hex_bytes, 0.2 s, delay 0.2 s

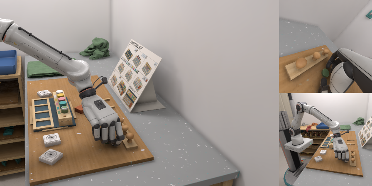R -101 604 896, 2 100 -1, 72 -3 -69, 24, tips 23 34 154, 24 99 156, 9 62 105, -14 57 94, -30 55 85. Base. Camera 1416, 2 40 92, 100 -4 0

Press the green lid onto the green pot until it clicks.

800800800800800800E0E80B81A8008007E6800800800800800800800800800800800800800
